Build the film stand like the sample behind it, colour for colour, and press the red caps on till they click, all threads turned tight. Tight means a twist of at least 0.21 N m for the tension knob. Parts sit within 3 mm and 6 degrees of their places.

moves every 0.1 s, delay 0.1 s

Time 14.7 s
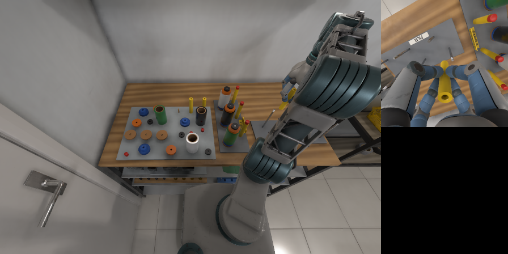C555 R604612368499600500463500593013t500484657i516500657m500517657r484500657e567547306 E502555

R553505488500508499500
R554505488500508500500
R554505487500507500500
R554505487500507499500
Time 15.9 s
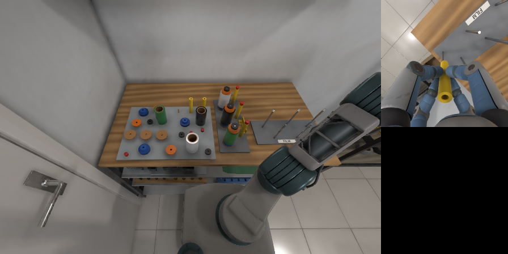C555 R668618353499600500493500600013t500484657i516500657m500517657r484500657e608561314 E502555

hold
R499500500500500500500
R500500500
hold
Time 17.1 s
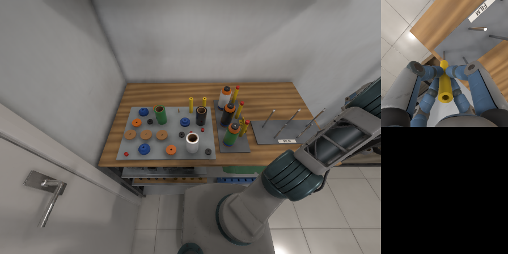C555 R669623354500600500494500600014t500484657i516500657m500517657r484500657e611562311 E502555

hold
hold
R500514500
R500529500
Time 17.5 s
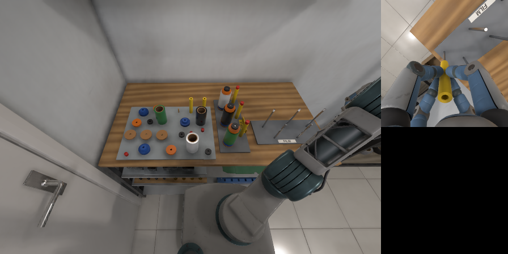C555 R669623353500600500494500600014t500484657i516500657m500517657r484500657e611561311 E502555

R500542500
R500547500
R500545500
R500537500
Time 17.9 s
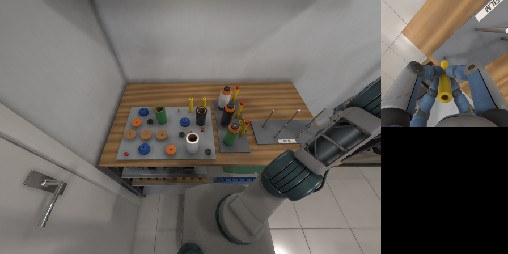C555 R669641353500600500494500600014t500484657i516500657m500517657r484500657e611562312 E502555

R499525500
R499514500
R500506500
hold
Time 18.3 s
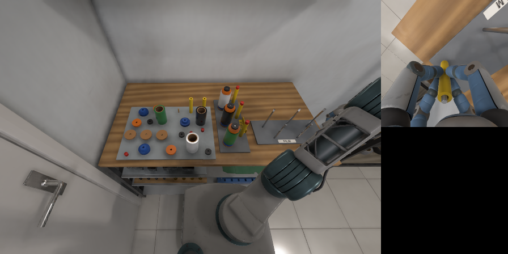C555 R669650353500600500494500600014t500484657i516500657m500517657r484500657e613564313 E502555

hold
hold
R500500500500501500500t500505498i493500497m500492496r507500497
R500500500500502500500t500499500i499500500m500499500r499500500
R500499500t500498500i502500500m500502500r498500500
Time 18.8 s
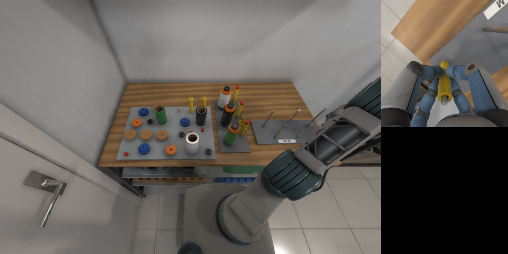C555 R669651353500600500494500600014t500484657i516500657m500517657r484500657e613564313 E502555

R500498500t500496500i504500500m500504500r496500500
R500491500500499500500t500489500i511500500m500511500r490500500
R500481500500498500500t500487500i513500500m500513500r488500500
R499468500t500490500i510500500m500509500
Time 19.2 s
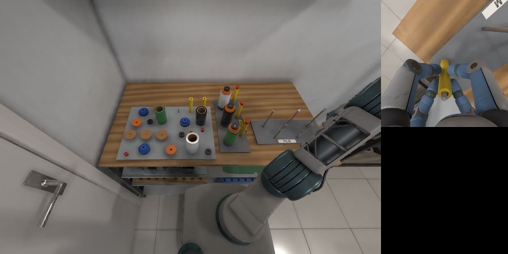C555 R669648353500600500495500600028t500476657i523500657m500524657r477500657e613564313 E502555

R499458500t500496500i505500500r495500500
R494451502
R487451504500499500500
R472461508500497500500
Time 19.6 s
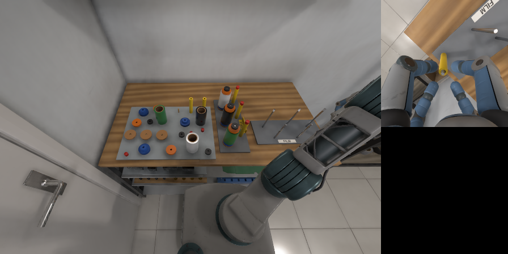C555 R668633354500600500494500600042t500470657i530500657m500530657r470500657e610561312 E502555

R458475512500496500500
R449488515500495501500
R447496516499495501500
R447500516499495501500
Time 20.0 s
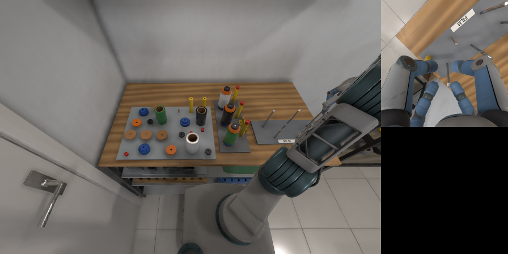C555 R650621359500600501488499599041t500470657i530500657m500530657r470500657e598554310 E502555

R446500516500495500500
R445499516500495500500
R446499516500495501500
R446499516500495501500
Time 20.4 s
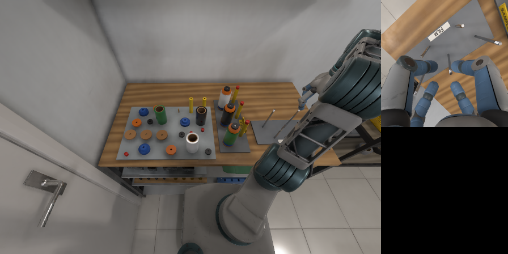C555 R627621365501600500481500598041t500470657i530500657m500530657r470500657e584549309 E502555

R446499516500495501500
R446499516499495500500
R446500516499495500500
R446500516500496501500
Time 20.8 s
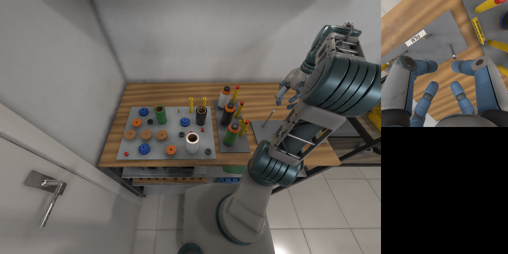C555 R604621372501600500473500596041t500470657i530500657m500530657r470500657e572547308 E502555

R447499515500495501500e484499501
R447499515500495501500
R447499516500495500500
R445499516500495500500
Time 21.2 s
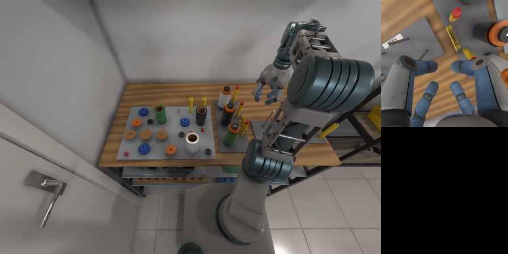C555 R584620377500600500468500595042t500470657i530500657m500530657r470500657e564547308 E502555

R445499516500495501500
R447500516500495501500
R447500516500495500500
R446502516500495500500
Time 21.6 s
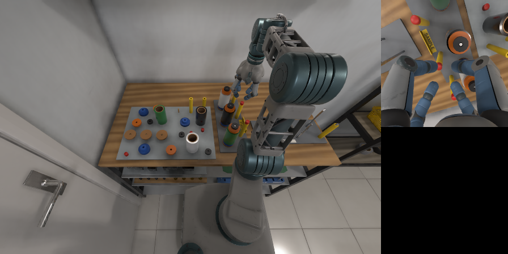C555 R561620384500600500461500592042t500470657i530500657m500530657r470500657e556547312 E502555

R447505516501495501500
R449513515500495501500
R451518514500496500500
R454521513500496500500
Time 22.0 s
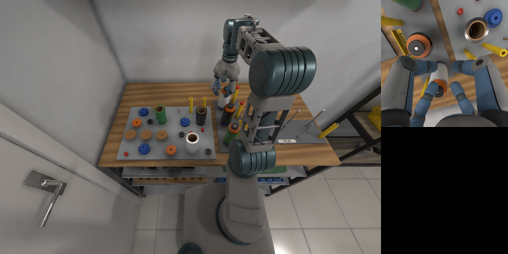C555 R538623390500600500454500589042t500470657i530500657m500530657r470500657e547548320 E502555

R460521512501496501500
R470517509501497501500
R479512506501498500500
R488506503
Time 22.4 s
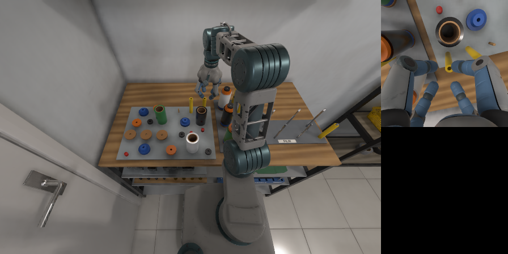C555 R522631395500600500450500587042t500470657i530500657m500530657r470500657e539551327 E502555

hold
hold
hold
hold
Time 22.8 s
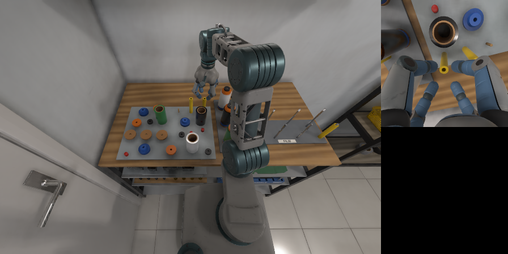C555 R518633396500600500449500586042t500470657i530500657m500530657r470500657e537551328 E502555

R501518500t500504500i496500500m500495500r505500500
R501535500
R500540500t500504500i496500500m500495500
R500534500t500504500i495500500m500495500r505500500
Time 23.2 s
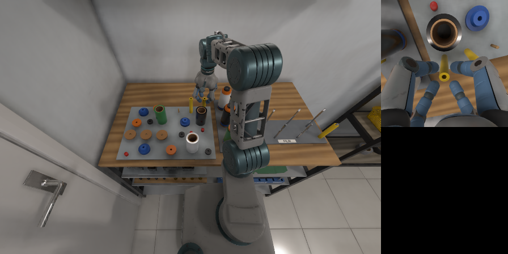C555 R519642396500600500449500586034t500473657i527500657m500527657r474500657e537552330 E502555

R501524499t500504500m500495500r505500500
R501515500t500504500i495500500m500495500r505500500
R500508500t500505500i495500500m500495500r505500500
Rt500505500i495500500m500495500r505500500
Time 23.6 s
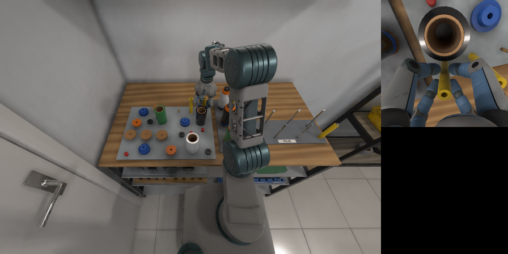C555 R519651396500600500449500586025t500478657i523500657m500521657r479500657e536554333 E502555

Rt500505500i495500500m500495500r505500500
Rt500505500i495500500m500495500r505500500
Rt500503500i495500500m500495500r505500500
Rt500502499i497500499m500497498r503500498
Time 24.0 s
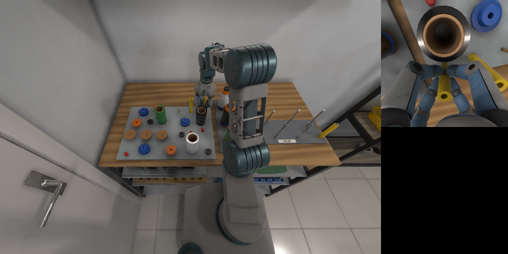C555 R519652396500600500449500586016t500482658i518500658m500517658r483500658e536554334 E502555

Rt500505497i492500496m500491495r509500495
R500497500t500509495i486500492m500486492r514500492
R500490500t500510495i485500492m500484492r515500492
R500479500m500485492
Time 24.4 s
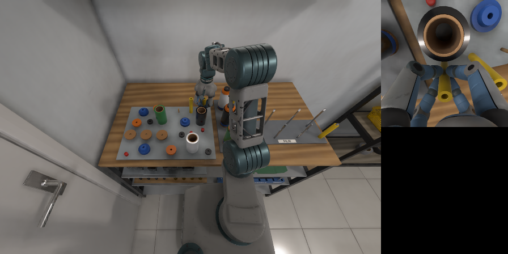C555 R519651396500600500449500586014t500483657i517500657m500516657r484500657e536554333 E502555

R501467500
R507459498500501500500
R517456494499502500500
R528458490499503500500
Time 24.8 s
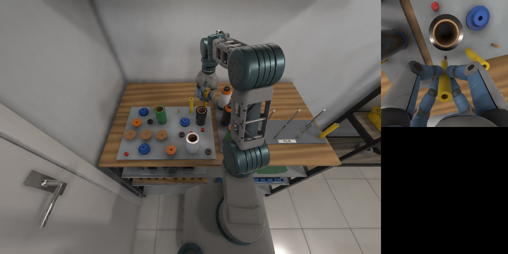C555 R521636395500600501450500587013t500483657i517500657m500516657r484500657e538552329 E502555

R536462487500504500500
R539465485500504500500
R539466485499504500500
R540467486499504500500
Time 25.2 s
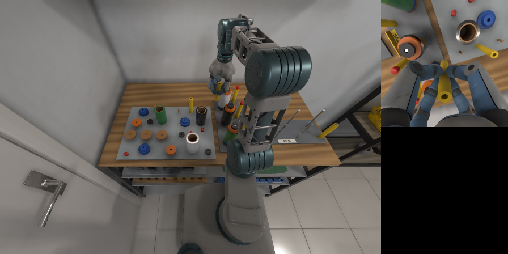C555 R535620390500600501454499589013t500483657i517500657m500516657r484500657e545548319 E502555

R542470485499505500500
R545478483500505500500
R549489482500505500500
R551498482499505500500
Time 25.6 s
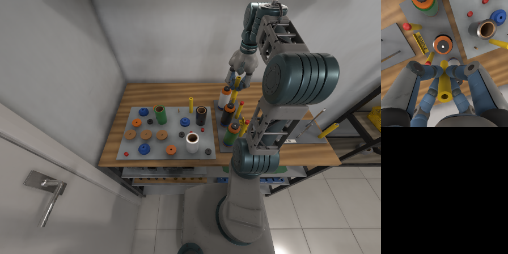C555 R554609383500600501461499592013t500483657i517500657m500516657r484500657e552547312 E502555

R551501482499506500500
R550502481500506499500
R551502481500506499500
R551501481500505500500
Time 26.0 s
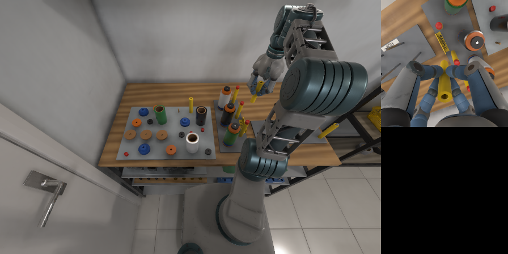C555 R575610375500600500468499595013t500483657i517500657m500516657r484500657e559546305 E502555

R551502482500505500500
R551503481500506499500
R550504481499506499500
R550505481499506500500
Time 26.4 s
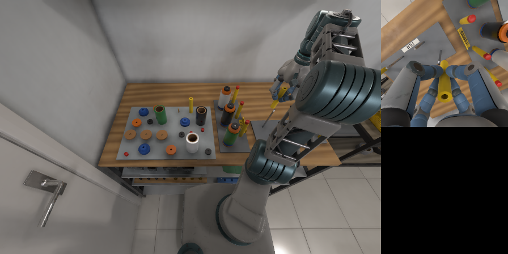C555 R597611368500600500476500597013t500483657i517500657m500516657r484500657e566546302 E502555

R551507482500506500500
R551509482500505499500
R550509482500505499500
R547509482500505500500
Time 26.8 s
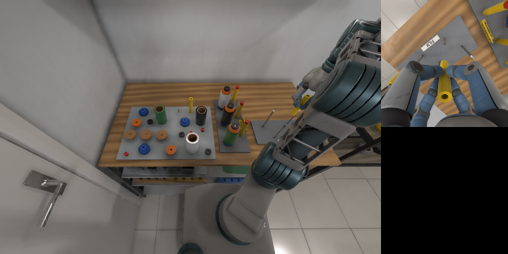C555 R619614360500600500484500599013t500483657i517500657m500516657r484500657e575547302 E502555

R544509483500505500500
R537508486500504499500
R528506490500503499500
R517504494500502499500
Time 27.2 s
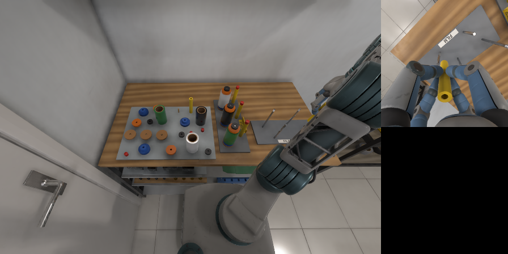C555 R634617354499600500490500600013t500483657i517500657m500516657r484500657e584548303 E502555

R507502497
hold
hold
hold
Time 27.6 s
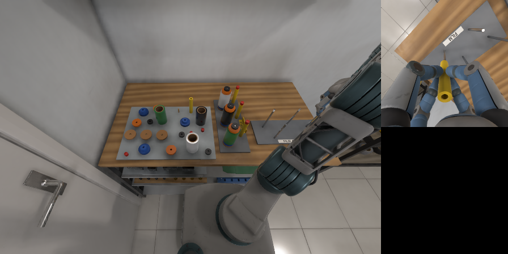C555 R639618352500600500492500600013t500483657i517500657m500516657r484500657e587549303 E502555

R500503501
R500506502
R499510501
R499512500
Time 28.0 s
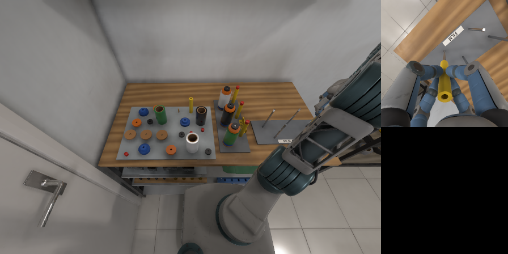C555 R639620353500600500492500600013t500483657i517500657m500516657r484500657e587549303 E502555

R500508500
hold
hold
hold
R500514500
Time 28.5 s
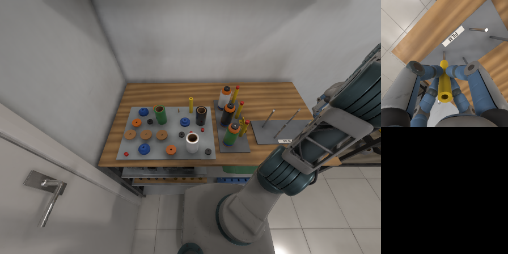C555 R639623353500600500492500600013t500483657i517500657m500516657r484500657e587549304 E502555

R500529500
R500542500
R500547500501500500500
R500545500
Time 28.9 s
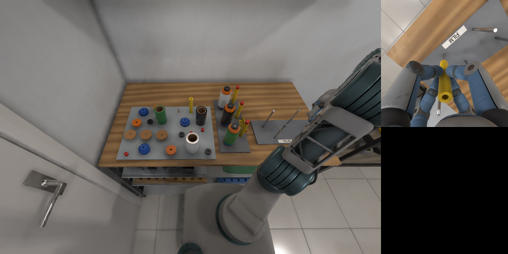C555 R639633353500600499492501600013t500483657i517500657m500516657r484500657e589550305 E502555

R500537500
R500525500
R500515500
R500506500
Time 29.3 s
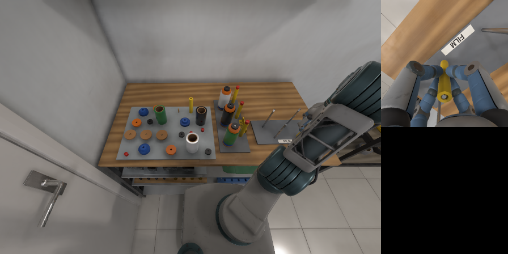C555 R639649353500600500492500600013t500483657i517500657m500516657r484500657e592552308 E502555

Ri485500492m499486493
hold
hold
R500500501500501500500t500504498i492500496m500493497r507500497
R500500501500502500500t500499500i501500500m500500499r501500500
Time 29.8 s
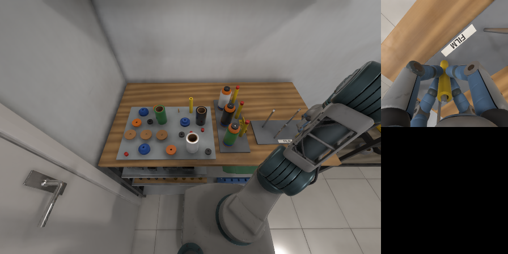C555 R639651353500600500492500600013t500483657i516500657m500516657r484500657e593552309 E502555

R500500501500502500500t500498500i502500500m500502500r498500500
R500498500t500496500i504500500m500504500r496500500
R500491500500499500500t500490500i510500500m500511500r489500500
R500481500500498500500t500487500i512500500m500513500r486500500
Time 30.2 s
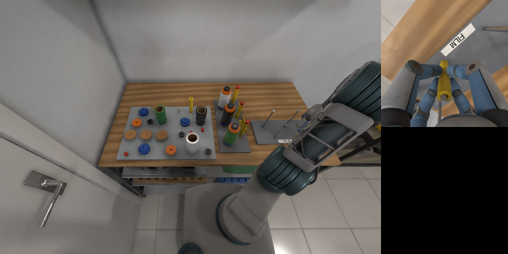C555 R639651353500600500494500600018t500481657i519500657m500518657r482500658e593552309 E502555

R500469500t500491500r490500500
R499459500i505500500
R494452502m500502500
R486451504
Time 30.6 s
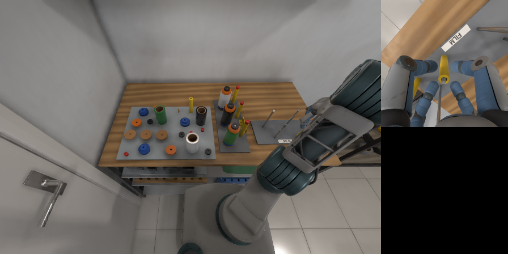C555 R639641353500600500492500600041t500469657i530500658m500529657r470500658e589550306 E502555

R472462509e482494492
R458476514
R449489516499501501500
R446496518
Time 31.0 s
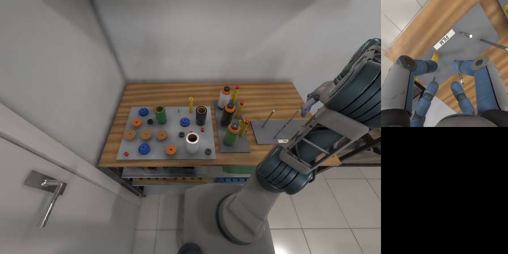C555 R631624355501600501492499600042t500469657i530500658m500530657r470500658e581547302 E502555

R447499517500501500500
R447499517500501500500
R446499517500501501500
R447499517500501501500
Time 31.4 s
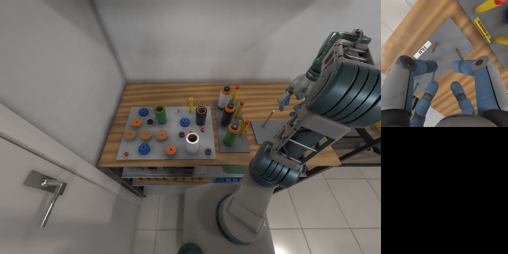C555 R606621363501600500494500600042t500469657i530500658m500530657r470500658e570546301 E502555

R447499517500501501500
R447499517500501500500
R447500517500501500500
R447499517500501501500
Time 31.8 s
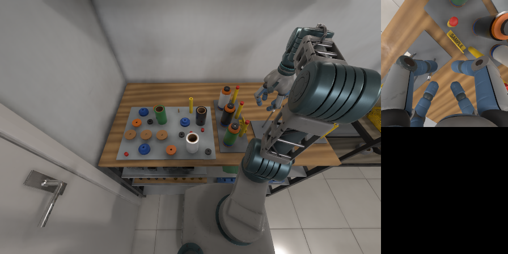C555 R583621370501600500496500600042t500469657i530500658m500530657r470500658e561546302 E502555

R447499517500501501500
R447499517500501501500
R447499517500501500500
R447500517500501500500
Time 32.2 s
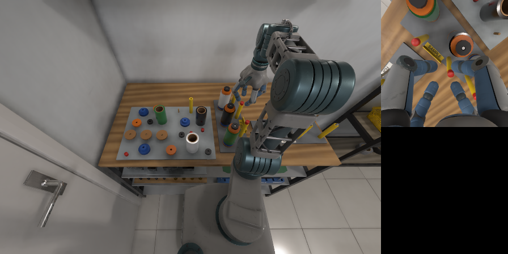C555 R560621377500600500498500600042t500469657i530500658m500530657r470500658e553546306 E502555

R447504517500501500500
R448507517501501501500
R448510516501501501500
R449513516
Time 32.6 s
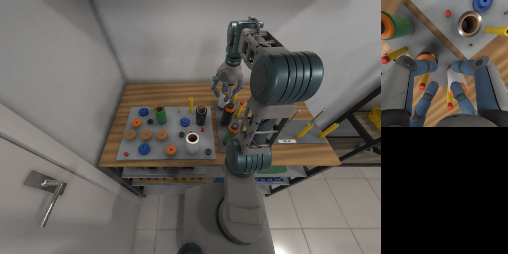C555 R538622384500600500500500600042t500469657i530500658m500530657r470500658e545547313 E502555

R449515516500501500500
R450515516
R453514515501501501500
R458513514501501501500
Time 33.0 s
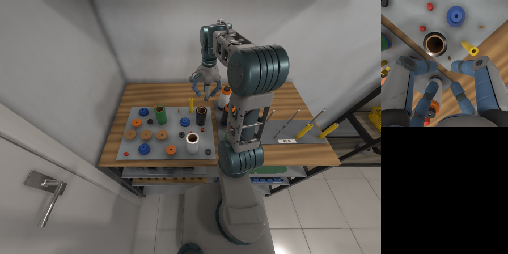C555 R516628391501600499501501600042t500469657i530500658m500530657r470500658e534549323 E502555

R467510511
R477507508
R488503504
hold
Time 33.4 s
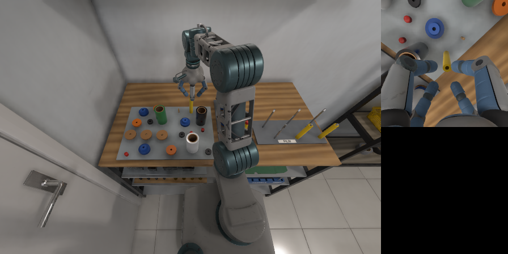C555 R502633395500600500502500600042t500469657i530500658m500530657r470500658e526553329 E502555

hold
hold
hold
R501519499t500505500i495500500m500495500r505500500
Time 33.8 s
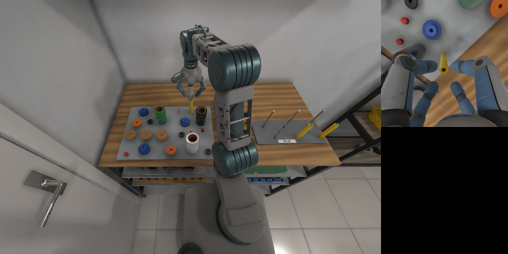C555 R501633396500600500502500600042t500469657i530500658m500530657r470500658e525553329 E502555

R501536499
R501540500i495500500r505500500
R500533500t500505500i495500500m500495500r505500500
R500524499t500505500i495500500m500495500r505500500
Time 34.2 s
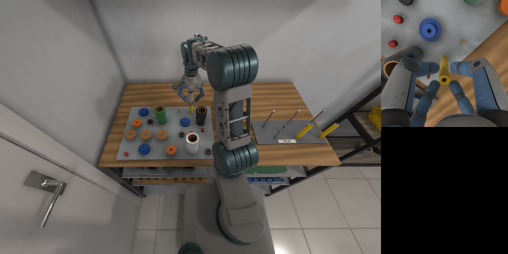C555 R501642395500600500502500600034t500473657i527500658m500527657r474500658e525554332 E502555

R500515499i495500500r505500500
R500507500t500505500i495500500m500495500r505500500
R500503500t500505500i495500500m500495500r505500500
Rt500505500i495500500m500495500r505500500
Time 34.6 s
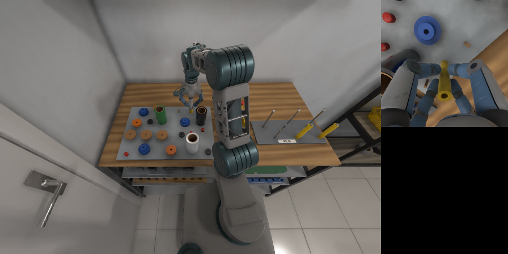C555 R501652395500600500502500600023t500479657i521500658m500521657r479500658e524556334 E502555

Rt500505500i495500500m500495500r505500500
Rt500502499i496500498m500497498r504500498
Rt500505497i491500495m500491495r509500495
Rt500509495i485500492m500486492r515500492
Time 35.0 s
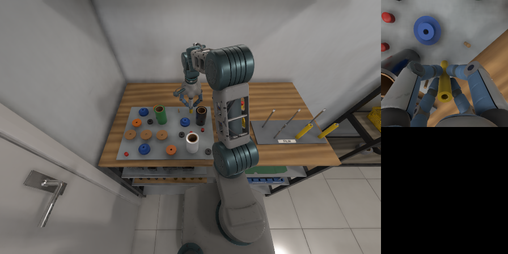C555 R501652395500600500502500600017t500483658i518500658m500518658r482500659e524556334 E502555

R500496500t500509495i485500492m500485492r515500492
R500490500r515500492
R501479500
R501467500
